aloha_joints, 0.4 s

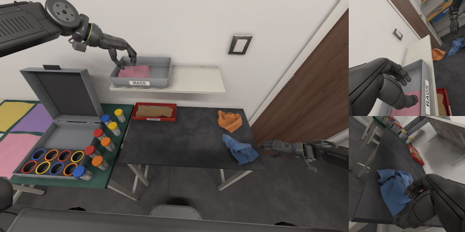R joints 64 67 -119 55 -1 57 51, 425 -460 67, 10 17 -98, 42 88 20, 46, tips 12 10 105, 17 69 105, 3 68 105, -11 69 102, -23 71 92. L joints 121 53 -116 86 136 -51 -42, 577 207 451, 10 -14 -98, -48 86 -17, 28, tips 12 -19 105, 18 -60 105, 4 -60 105, -11 -61 102, -23 -62 92. Torso joints 845. Base. Camera 129 3 709, 63 4 -78, 6 -100 0
[2.108, 0.926, -2.030, 1.509, 2.379, -0.893, -0.736, 0.35, 0.012, -0.019, 0.105, 0.018, -0.060, 0.105, 0.004, -0.060, 0.105, -0.011, -0.061, 0.102, -0.023, -0.062, 0.092, 1.125, 1.169, -2.078, 0.967, -0.009, 0.998, 0.895, 0.57, 0.012, 0.010, 0.105, 0.017, 0.069, 0.105, 0.003, 0.068, 0.105, -0.011, 0.069, 0.102, -0.023, 0.071, 0.092, 0.845, 0.000, 0.000, 0.000]

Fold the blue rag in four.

[2.173, 1.163, -2.125, 1.920, 2.243, -0.516, -0.428, 0.43, 0.013, -0.015, 0.105, 0.018, -0.063, 0.105, 0.004, -0.064, 0.105, -0.011, -0.064, 0.102, -0.023, -0.066, 0.092, 1.219, 1.060, -2.203, 0.935, -0.231, 0.883, 1.039, 0.61, 0.013, 0.009, 0.105, 0.017, 0.070, 0.105, 0.003, 0.070, 0.105, -0.011, 0.070, 0.102, -0.023, 0.072, 0.092, 0.845, 0.000, 0.000, 0.000]
